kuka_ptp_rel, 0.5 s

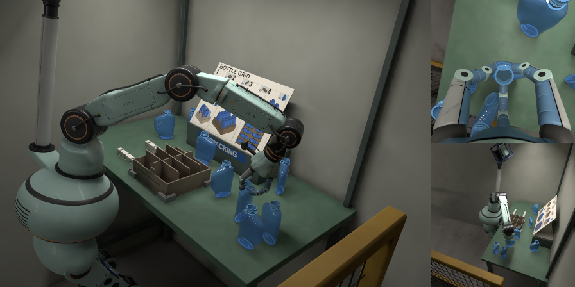R joints 57 49 58 13 93 -48, 314 -445 131, -12 40 -91, 96 -17 -21, 30, tips 0 -21 147, 20 12 146, -21 12 146. Torso joints 268. Base. Camera -571 -1144 805, 64 63 -43, 73 -68 10

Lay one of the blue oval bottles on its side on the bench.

PTP_REL {A1 -0.08, A2 -1.27, A3 -1.84, A4 -0.77, A5 2.66, A6 3.23}
GRIP(13.7)
SET_thumb({thumb_x 0.0, thumb_y -0.3, thumb_z 0.1})
SET_index({index_x 0.1, index_y -0.2, index_z 0.3})
SET_middle({middle_x -0.9, middle_y 0.8, middle_z 0.8})
